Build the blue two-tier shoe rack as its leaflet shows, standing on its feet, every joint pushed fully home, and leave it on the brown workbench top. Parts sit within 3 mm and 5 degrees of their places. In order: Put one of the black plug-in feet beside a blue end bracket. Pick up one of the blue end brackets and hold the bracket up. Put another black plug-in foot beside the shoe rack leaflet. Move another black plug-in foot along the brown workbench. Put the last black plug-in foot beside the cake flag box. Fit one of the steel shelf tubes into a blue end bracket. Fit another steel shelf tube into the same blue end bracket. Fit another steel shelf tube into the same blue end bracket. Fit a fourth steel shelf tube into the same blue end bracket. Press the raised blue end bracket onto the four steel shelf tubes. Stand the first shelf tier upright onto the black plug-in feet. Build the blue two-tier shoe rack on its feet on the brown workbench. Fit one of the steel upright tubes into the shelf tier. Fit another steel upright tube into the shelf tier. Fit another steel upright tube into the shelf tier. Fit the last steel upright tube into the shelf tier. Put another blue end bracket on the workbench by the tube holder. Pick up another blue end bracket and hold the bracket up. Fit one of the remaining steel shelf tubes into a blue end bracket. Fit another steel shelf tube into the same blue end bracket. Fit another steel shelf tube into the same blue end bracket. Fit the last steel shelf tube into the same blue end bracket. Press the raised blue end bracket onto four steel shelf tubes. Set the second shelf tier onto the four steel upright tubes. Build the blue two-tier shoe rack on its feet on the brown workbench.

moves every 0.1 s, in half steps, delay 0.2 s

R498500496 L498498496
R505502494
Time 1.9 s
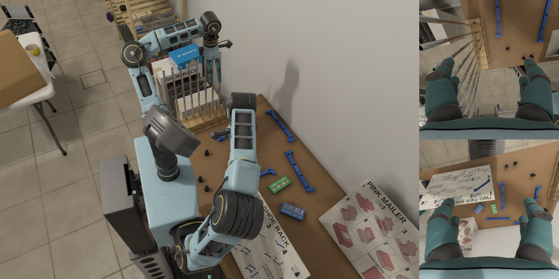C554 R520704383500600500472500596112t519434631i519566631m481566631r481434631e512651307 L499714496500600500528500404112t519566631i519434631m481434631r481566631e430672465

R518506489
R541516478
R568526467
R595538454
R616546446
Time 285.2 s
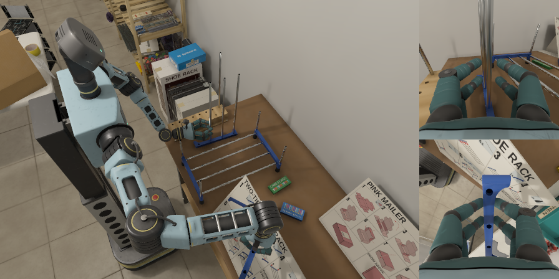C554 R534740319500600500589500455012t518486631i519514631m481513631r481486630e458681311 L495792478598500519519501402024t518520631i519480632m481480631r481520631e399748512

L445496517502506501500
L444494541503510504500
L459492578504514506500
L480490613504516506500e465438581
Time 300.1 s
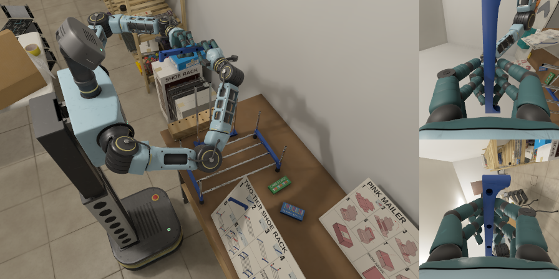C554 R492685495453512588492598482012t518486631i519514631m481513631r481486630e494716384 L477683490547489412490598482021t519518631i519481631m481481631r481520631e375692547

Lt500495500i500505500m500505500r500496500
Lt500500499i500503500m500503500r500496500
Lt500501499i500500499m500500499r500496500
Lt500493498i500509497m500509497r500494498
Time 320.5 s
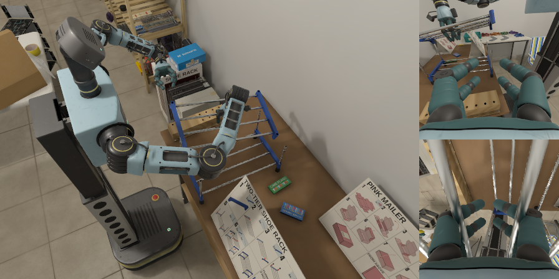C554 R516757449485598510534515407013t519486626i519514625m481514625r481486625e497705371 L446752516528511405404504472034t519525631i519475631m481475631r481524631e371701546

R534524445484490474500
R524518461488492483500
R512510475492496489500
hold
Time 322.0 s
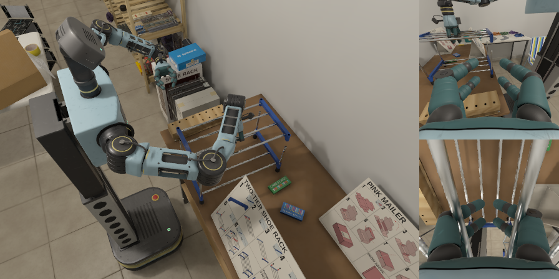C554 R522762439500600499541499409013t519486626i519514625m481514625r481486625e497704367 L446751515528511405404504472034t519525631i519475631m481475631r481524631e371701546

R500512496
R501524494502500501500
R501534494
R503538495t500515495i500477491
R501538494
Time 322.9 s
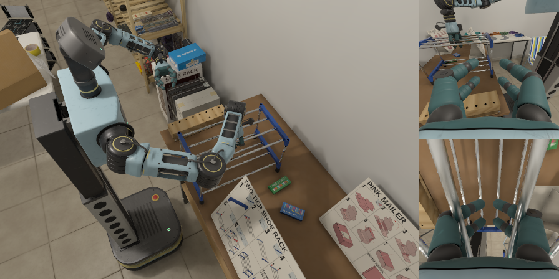C554 R523770438499600500541500409012t519486625i519514625m481514625r481486625e496708367 L446751515528511405404504472034t519525631i519475631m481475631r481524631e371701546

hold
hold
R499500497
R498502499
R496504498501500498500
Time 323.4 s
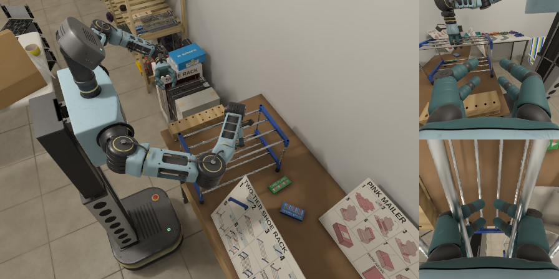C554 R523771438500600500541500409012t519486625i519514625m481514625r481486625e496708367 L446751515528511405404504472034t519525631i519475631m481475631r481524631e371701546

R496506498
R497510496
R499514497
R499518497
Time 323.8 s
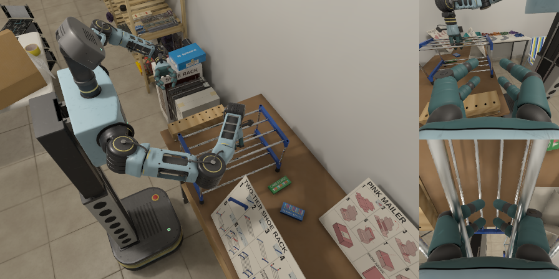C554 R523772439500600500541500409012t519486625i519514625m481514625r481486625e496708367 L446751515528511405404504472034t519525631i519475631m481475631r481524631e371701546

R499522497
R497526496
R497532496
R499536497 L501500498
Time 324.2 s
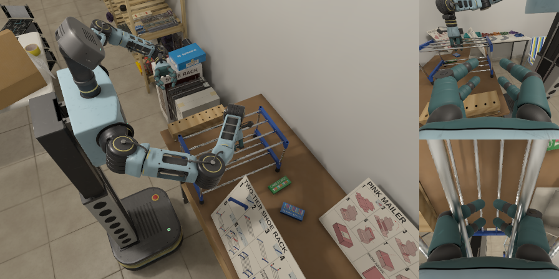C554 R523775439500600500541500409012t519486625i519514625m481514625r481486625e496709367 L446751515528511405404505472034t519525631i519475631m481475631r481524631e371701546

R497540496
R497542496
R497542496i500476490m500476490r500524490
R497540496
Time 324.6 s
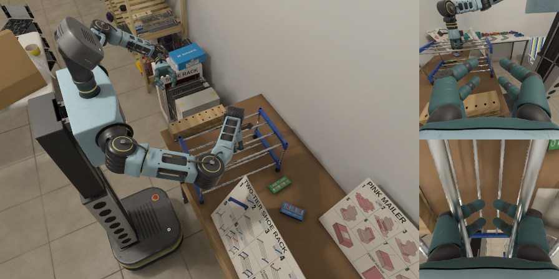C554 R523778439500600500541500409012t519486625i519514625m481514625r481486625e496711368 L446751515528511405404505472034t519525631i519475631m481475631r481524631e371701546

hold
R497522496
R497514496
R497506496
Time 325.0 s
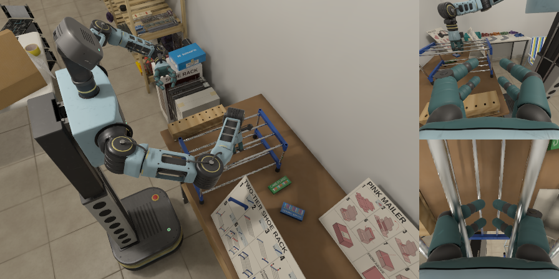C554 R523779439500600500541500409011t519486625i519514625m481513624r481487624e496711368 L445751515528511405404505472034t519525631i519475631m481475631r481524631e372701546

R497500496
hold
hold
hold
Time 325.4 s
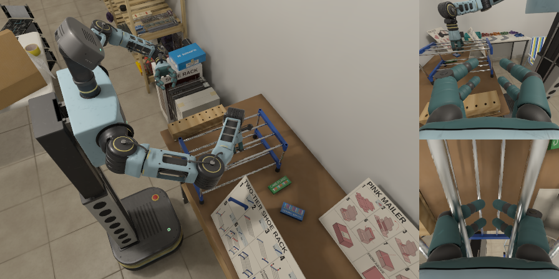C554 R523779439500600500541500409011t519486625i519513625m481513624r481487624e496711368 L446752515528511405404504472034t519525631i519475631m481475631r481524631e371701546

Rt500511497i500482494m500483494r500517494
Rt500504499i500494498m500494498r500506498
Rt500499500i500501500m500501500r500499500
Rt500497500i500502500m500502500r500498500
Rt500496500i500503500m500503500r500497500
Rt500480504i500520504m500520504r500480504
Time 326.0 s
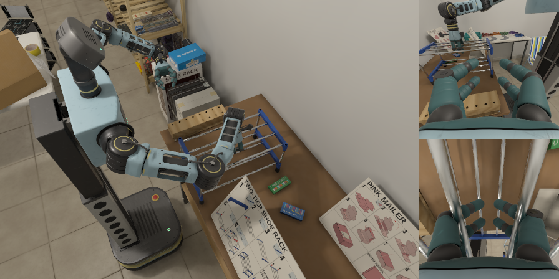C554 R523779439500600500541500409017t519484626i519517625m481516625r481484625e496711367 L446751515528511405404504472034t519525631i519475631m481475631r481524631e371701546

Rt500467504i500537505m500537505r500463505
Rt500465502i500538502m500539503r500458502
Rt500483501i500519501m500520501r500479501
Rt500497500i500504500m500504500r500496500
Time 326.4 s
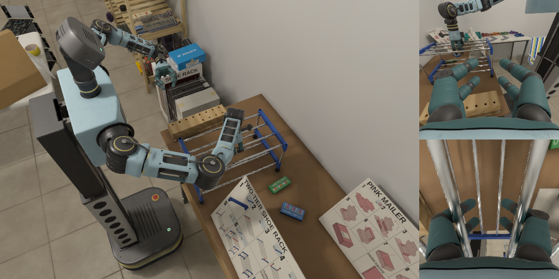C554 R523779438500600500541500409079t518452630i519547631m481547631r481453631e496711367 L446751515528511405404504472034t519525631i519475631m481475631r481524631e371701546

R499498497t500503501m500497501r500504501
R499490497
R499478497
R499460497
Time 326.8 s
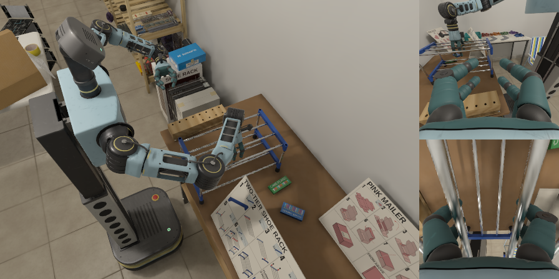C554 R523779438500600500541500409087t518449631i519552631m481552631r481448631e496711367 L446751515528511405404504472034t519525631i519475631m481475631r481524631e371701546

R498442499
R497422496
R494408495
R479402483
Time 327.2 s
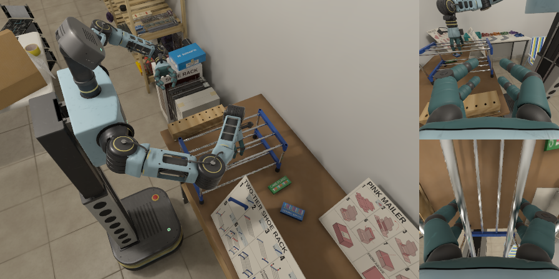C554 R523772439500600501541500409086t518449631i519552631m481551631r481449631e496708366 L446751515528511405404504472034t519525631i519475631m481475631r481524631e371701546

R462400472
R438402454
R418406440
R408414432
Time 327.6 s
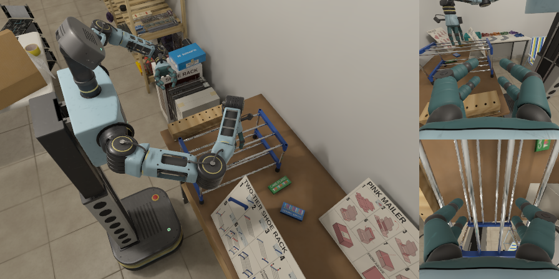C554 R519757436501600501541500409086t518449631i519552631m481551631r481449631e497702361 L446751515528511405404504472034t519525631i519475631m481475631r481524631e371701546

R410426433
R428442447
R448460461
R469478478
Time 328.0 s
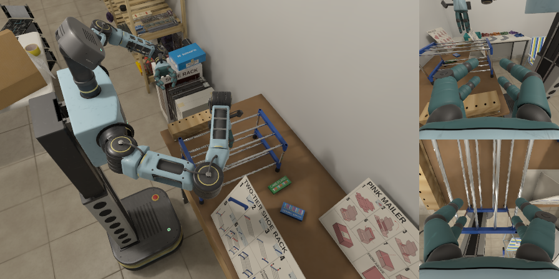C554 R506743426502600501541500409086t518449631i519552631m481551631r481449631e494698349 L446751515528511405404505472034t519525631i519475631m481475631r481524631e371701546

R484490488
hold
hold
hold
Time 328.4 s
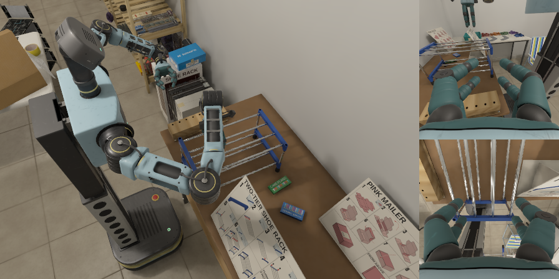C554 R501739423501600501541500409086t518449631i519552631m481551631r481449631e493697347 L446751515528511405404504472034t519525631i519475631m481475631r481524631e371701546

hold
hold
hold
hold
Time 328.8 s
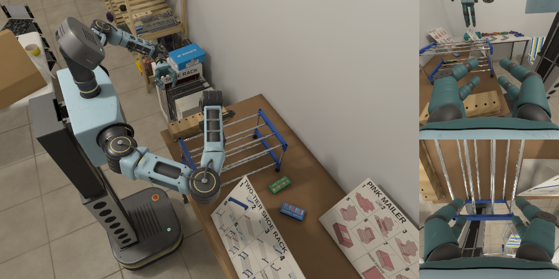C554 R500739423500600500541500409086t518449631i519552631m481551631r481449631e493697347 L446751515528511405404504472034t519525631i519475631m481475631r481524631e371701546

hold
hold
hold
hold
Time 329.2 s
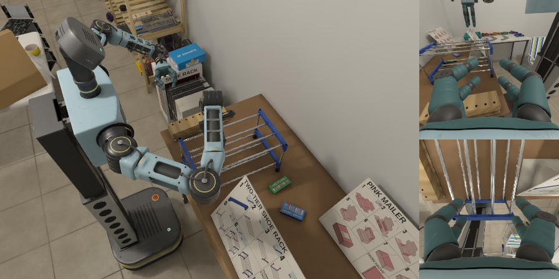C554 R500739423500600500541500409086t518449631i519552631m481551631r481449631e493697347 L446751515528511405404504472034t519525631i519475631m481475631r481524631e371701546

done
